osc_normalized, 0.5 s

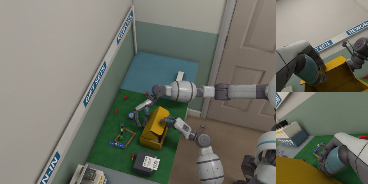R 848 121 76, -35 75 -57, 91 43 0, 2, tips 21 48 153, 30 70 155, 6 71 154. L 691 105 176, 89 -3 -45, -45 -4 -89, 16, tips 20 -38 154, 30 -70 154, 5 -80 156. Camera 378 973 1686, 30 -53 -79, -90 -43 -5

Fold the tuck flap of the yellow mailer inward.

[0.000, -0.001, 0.000, 0.000, 0.000, 0.000, 0.83, 0.002, -0.008, -0.003, 0.000, 0.000, 0.000, 0.000, 0.000, 0.000, 0.030, 0.001, 0.212, -0.070, 0.338, -0.038, 0.23, 0.001, 0.140, 0.000, 0.001, -0.129, 0.006, 0.004, -0.133, -0.005]
